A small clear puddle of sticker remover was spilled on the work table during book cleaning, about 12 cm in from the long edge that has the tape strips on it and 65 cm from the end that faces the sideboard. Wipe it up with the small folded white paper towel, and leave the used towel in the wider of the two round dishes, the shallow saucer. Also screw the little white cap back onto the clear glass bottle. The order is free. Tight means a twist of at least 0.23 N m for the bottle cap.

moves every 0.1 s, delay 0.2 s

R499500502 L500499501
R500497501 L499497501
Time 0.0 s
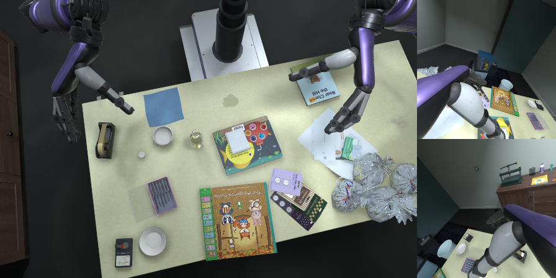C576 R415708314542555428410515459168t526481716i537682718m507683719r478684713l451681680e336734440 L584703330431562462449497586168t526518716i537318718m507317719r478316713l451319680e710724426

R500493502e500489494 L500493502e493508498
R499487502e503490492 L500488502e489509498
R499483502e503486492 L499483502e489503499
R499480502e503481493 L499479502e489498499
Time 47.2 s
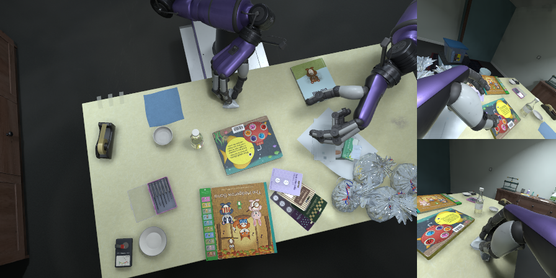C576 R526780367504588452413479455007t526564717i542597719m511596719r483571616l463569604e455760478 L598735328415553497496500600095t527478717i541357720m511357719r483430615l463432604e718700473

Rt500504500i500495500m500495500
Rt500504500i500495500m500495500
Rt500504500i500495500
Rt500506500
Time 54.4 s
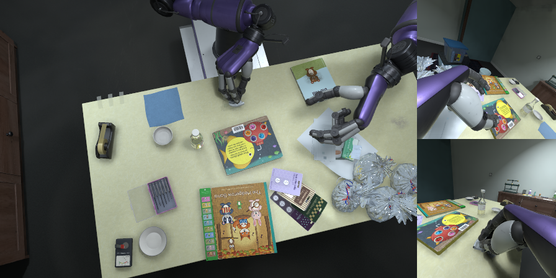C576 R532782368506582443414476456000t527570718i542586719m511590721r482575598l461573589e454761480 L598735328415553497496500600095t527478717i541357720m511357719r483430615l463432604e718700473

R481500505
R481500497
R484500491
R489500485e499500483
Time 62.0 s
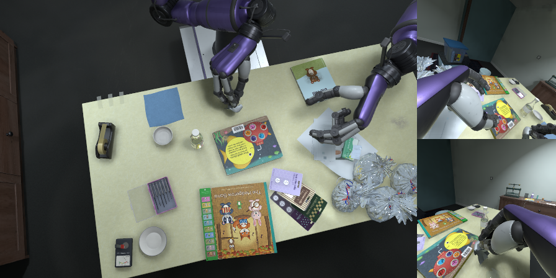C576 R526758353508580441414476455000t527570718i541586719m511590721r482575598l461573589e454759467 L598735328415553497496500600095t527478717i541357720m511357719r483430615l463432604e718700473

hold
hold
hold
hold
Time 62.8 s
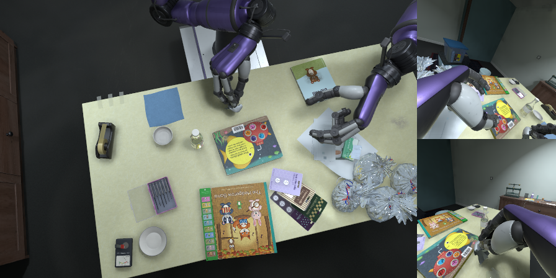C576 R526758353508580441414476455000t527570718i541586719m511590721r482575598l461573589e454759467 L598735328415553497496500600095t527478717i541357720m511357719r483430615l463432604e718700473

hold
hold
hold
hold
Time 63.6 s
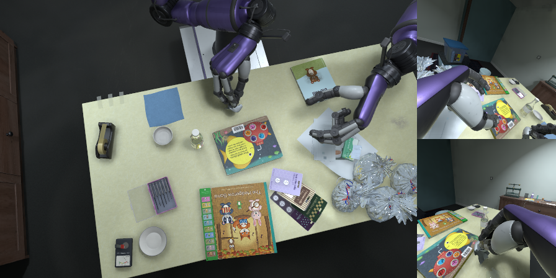C576 R526758353508580441414476455000t527570718i541586719m511590721r482575598l461573589e454759467 L598735328415553497496500600095t527478717i541357720m511357719r483430615l463432604e718700473

hold
hold
hold
hold
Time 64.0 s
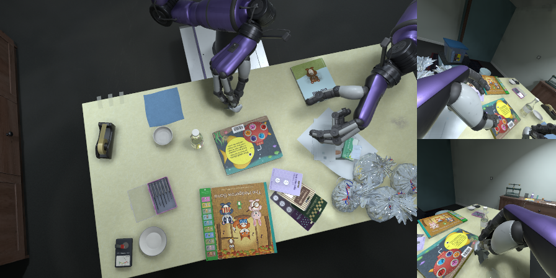C576 R526758353508580441414476455000t527570718i541586719m511590721r482575598l461573589e454759467 L598735328415553497496500600095t527478717i541357720m511357719r483430615l463432604e718700473

hold
hold
hold
hold
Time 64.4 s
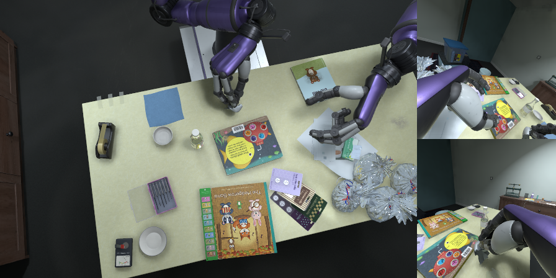C576 R526758353508580441414476455000t527570718i541586719m511590721r482575598l461573589e454759467 L598735328415553497496500600095t527478717i541357720m511357719r483430615l463432604e718700473

hold
hold
hold
hold
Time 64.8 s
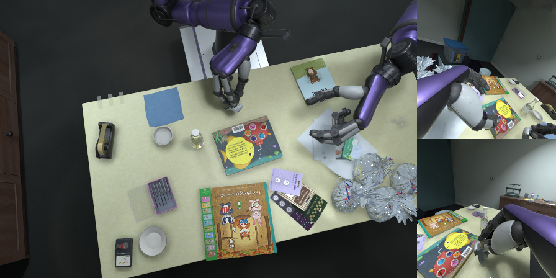C576 R526758353508580441414476455000t527570718i541586719m511590721r482575598l461573589e454759467 L598735328415553497496500600095t527478717i541357720m511357719r483430615l463432604e718700473

hold
hold
hold
hold
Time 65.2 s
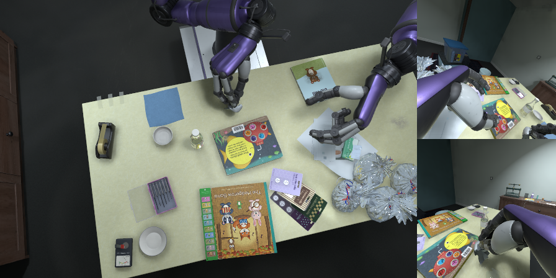C576 R526758353508580441414476455000t527570718i541586719m511590721r482575598l461573589e454759467 L598735328415553497496500600095t527478717i541357720m511357719r483430615l463432604e718700473

hold
hold
hold
hold
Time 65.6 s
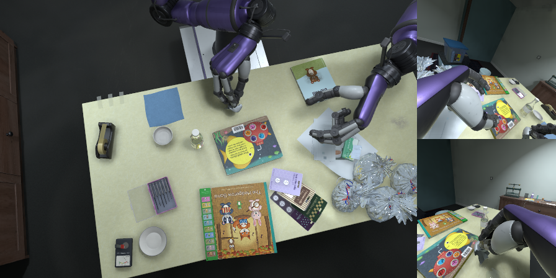C576 R526758353508580441414476455000t527570718i541586719m511590721r482575598l461573589e454759467 L598735328415553497496500600095t527478717i541357720m511357719r483430615l463432604e718700473

hold
hold
hold
hold
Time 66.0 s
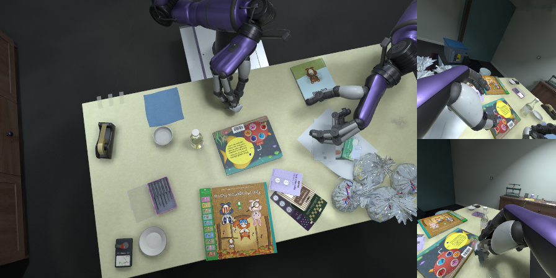C576 R526758353508580441414476455000t527570718i541586719m511590721r482575598l461573589e454759467 L598735328415553497496500600095t527478717i541357720m511357719r483430615l463432604e718700473

hold
hold
hold
hold
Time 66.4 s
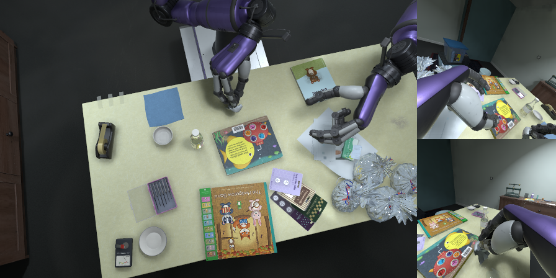C576 R526758353508580441414476455000t527570718i541586719m511590721r482575598l461573589e454759467 L598735328415553497496500600095t527478717i541357720m511357719r483430615l463432604e718700473

hold
hold
hold
hold
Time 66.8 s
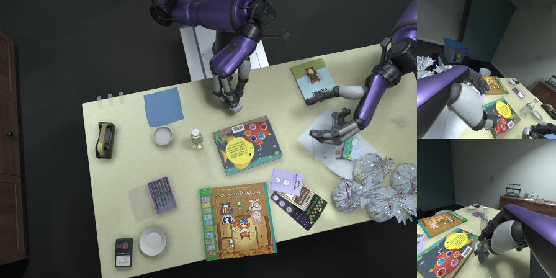C576 R526758353508580441414476455000t527570718i541586719m511590721r482575598l461573589e454759467 L598735328415553497496500600095t527478717i541357720m511357719r483430615l463432604e718700473

hold
hold
hold
hold
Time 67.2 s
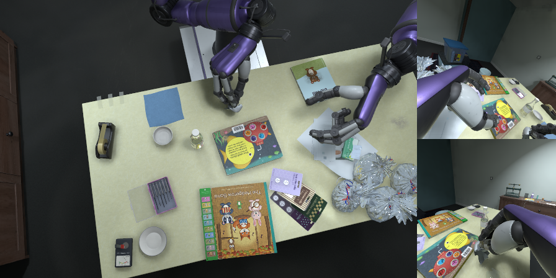C576 R526758353508580441414476455000t527570718i541586719m511590721r482575598l461573589e454759467 L598735328415553497496500600095t527478717i541357720m511357719r483430615l463432604e718700473

hold
hold
hold
hold
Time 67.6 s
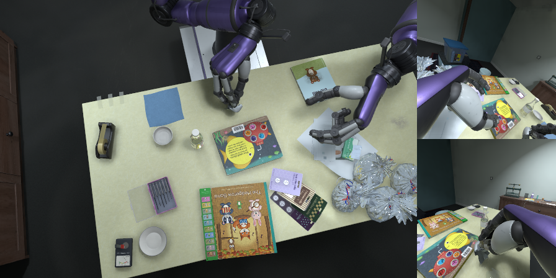C576 R526758353508580441414476455000t527570718i541586719m511590721r482575598l461573589e454759467 L598735328415553497496500600095t527478717i541357720m511357719r483430615l463432604e718700473

hold
hold
hold
hold
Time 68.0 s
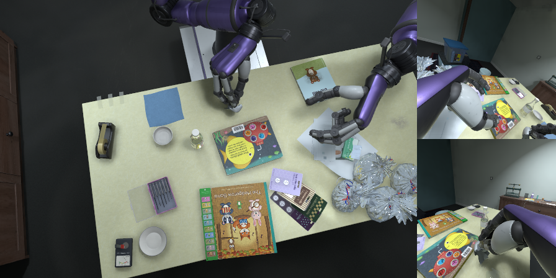C576 R526758353508580441414476455000t527570718i541586719m511590721r482575598l461573589e454759467 L598735328415553497496500600095t527478717i541357720m511357719r483430615l463432604e718700473

hold
hold
hold
hold
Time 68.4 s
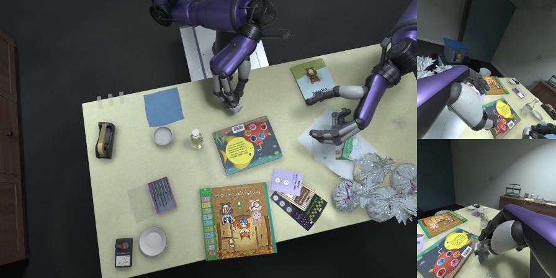C576 R526758353508580441414476455000t527570718i541586719m511590721r482575598l461573589e454759467 L598735328415553497496500600095t527478717i541357720m511357719r483430615l463432604e718700473

hold
hold
hold
hold
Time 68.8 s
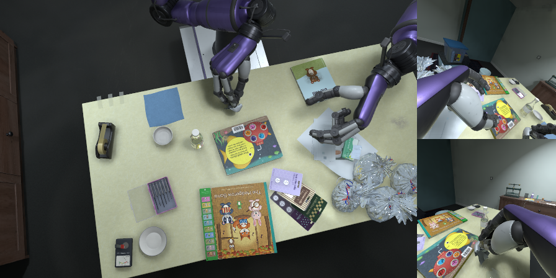C576 R526758353508580441414476455000t527570718i541586719m511590721r482575598l461573589e454759467 L598735328415553497496500600095t527478717i541357720m511357719r483430615l463432604e718700473

hold
hold
hold
hold
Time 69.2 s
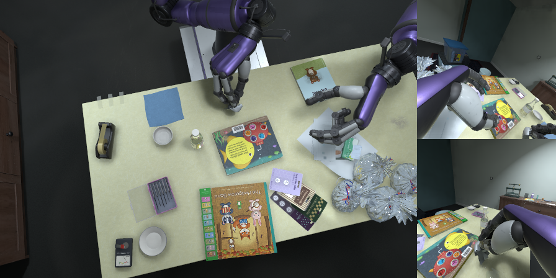C576 R526758353508580441414476455000t527570718i541586719m511590721r482575598l461573589e454759467 L598735328415553497496500600095t527478717i541357720m511357719r483430615l463432604e718700473

hold
hold
hold
hold
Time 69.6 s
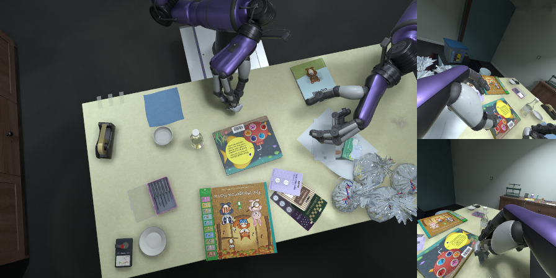C576 R526758353508580441414476455000t527570718i541586719m511590721r482575598l461573589e454759467 L598735328415553497496500600095t527478717i541357720m511357719r483430615l463432604e718700473

hold
hold
hold
hold
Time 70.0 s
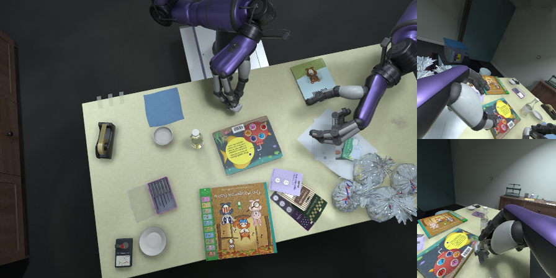C576 R526758353508580441414476455000t527570718i541586719m511590721r482575598l461573589e454759467 L598735328415553497496500600095t527478717i541357720m511357719r483430615l463432604e718700473

hold
hold
hold
hold
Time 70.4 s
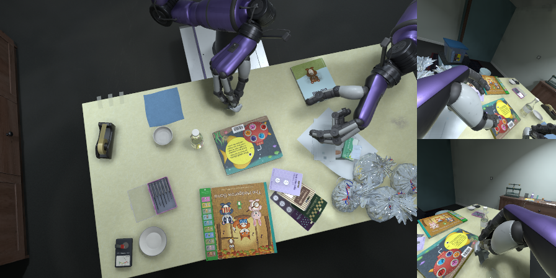C576 R526758353508580441414476455000t527570718i541586719m511590721r482575598l461573589e454759467 L598735328415553497496500600095t527478717i541357720m511357719r483430615l463432604e718700473

hold
hold
hold
hold
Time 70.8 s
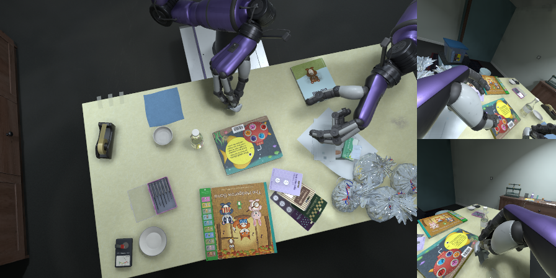C576 R526758353508580441414476455000t527570718i541586719m511590721r482575598l461573589e454759467 L598735328415553497496500600095t527478717i541357720m511357719r483430615l463432604e718700473

hold
hold
hold
hold
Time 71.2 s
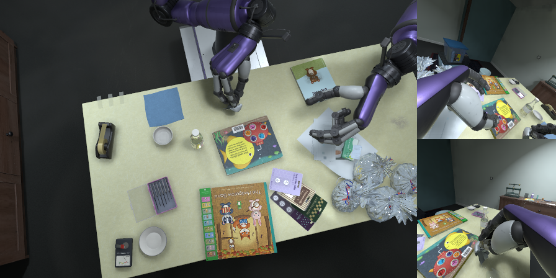C576 R526758353508580441414476455000t527570718i541586719m511590721r482575598l461573589e454759467 L598735328415553497496500600095t527478717i541357720m511357719r483430615l463432604e718700473

hold
hold
hold
hold
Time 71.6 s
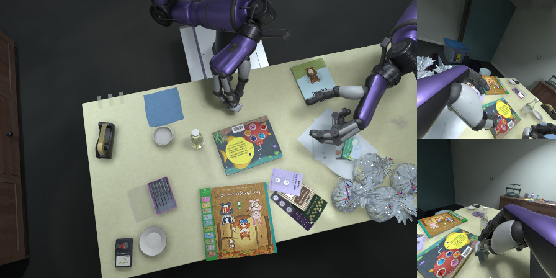C576 R526758353508580441414476455000t527570718i541586719m511590721r482575598l461573589e454759467 L598735328415553497496500600095t527478717i541357720m511357719r483430615l463432604e718700473

hold
hold
hold
hold
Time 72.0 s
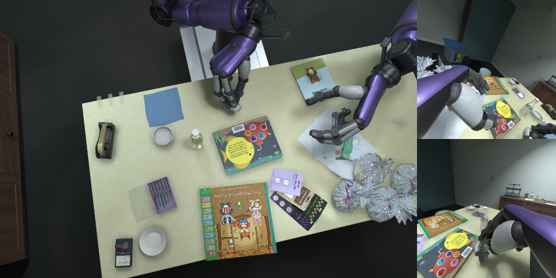C576 R526758353508580441414476455000t527570718i541586719m511590721r482575598l461573589e454759467 L598735328415553497496500600095t527478717i541357720m511357719r483430615l463432604e718700473

hold
hold
hold
hold
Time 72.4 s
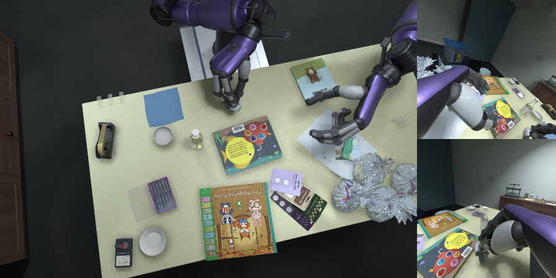C576 R526758353508580441414476455000t527570718i541586719m511590721r482575598l461573589e454759467 L598735328415553497496500600095t527478717i541357720m511357719r483430615l463432604e718700473

hold
hold
hold
hold
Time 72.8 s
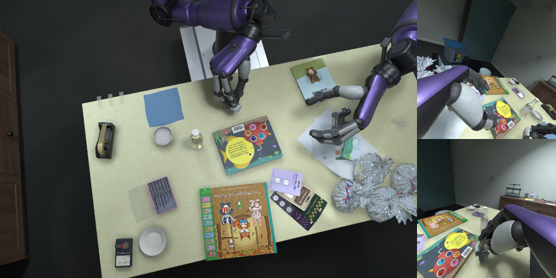C576 R526758353508580441414476455000t527570718i541586719m511590721r482575598l461573589e454759467 L598735328415553497496500600095t527478717i541357720m511357719r483430615l463432604e718700473

hold
hold
hold
hold
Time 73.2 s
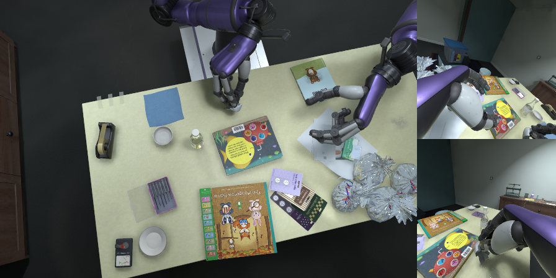C576 R526758353508580441414476455000t527570718i541586719m511590721r482575598l461573589e454759467 L598735328415553497496500600095t527478717i541357720m511357719r483430615l463432604e718700473

hold
hold
hold
hold
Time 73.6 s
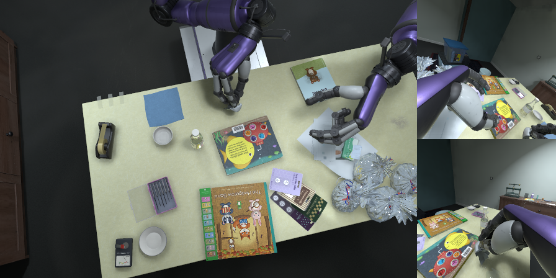C576 R526758353508580441414476455000t527570718i541586719m511590721r482575598l461573589e454759467 L598735328415553497496500600095t527478717i541357720m511357719r483430615l463432604e718700473

hold
hold
hold
hold
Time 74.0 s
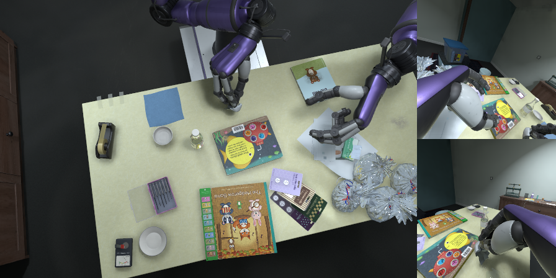C576 R526758353508580441414476455000t527570718i541586719m511590721r482575598l461573589e454759467 L598735328415553497496500600095t527478717i541357720m511357719r483430615l463432604e718700473

hold
hold
hold
hold
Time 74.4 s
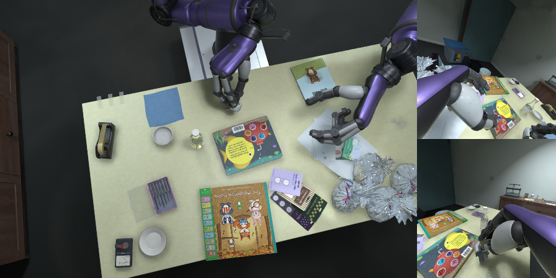C576 R526758353508580441414476455000t527570718i541586719m511590721r482575598l461573589e454759467 L598735328415553497496500600095t527478717i541357720m511357719r483430615l463432604e718700473

hold
hold
hold
hold
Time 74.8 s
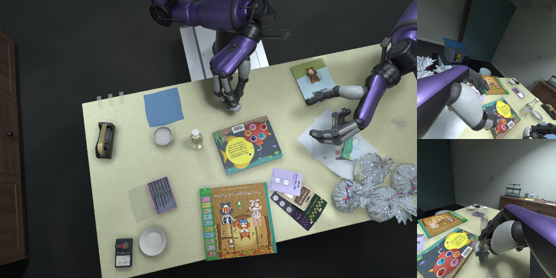C576 R526758353508580441414476455000t527570718i541586719m511590721r482575598l461573589e454759467 L598735328415553497496500600095t527478717i541357720m511357719r483430615l463432604e718700473

hold
hold
hold
hold
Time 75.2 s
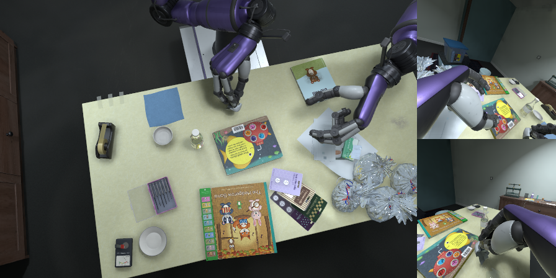C576 R526758353508580441414476455000t527570718i541586719m511590721r482575598l461573589e454759467 L598735328415553497496500600095t527478717i541357720m511357719r483430615l463432604e718700473

hold
hold
hold
hold
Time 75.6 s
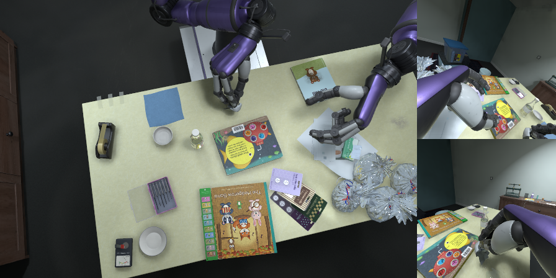C576 R526758353508580441414476455000t527570718i541586719m511590721r482575598l461573589e454759467 L598735328415553497496500600095t527478717i541357720m511357719r483430615l463432604e718700473

hold
hold
hold
hold
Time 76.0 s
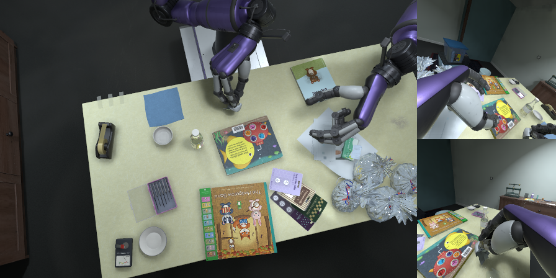C576 R526758353508580441414476455000t527570718i541586719m511590721r482575598l461573589e454759467 L598735328415553497496500600095t527478717i541357720m511357719r483430615l463432604e718700473

hold
hold
hold
R500503510
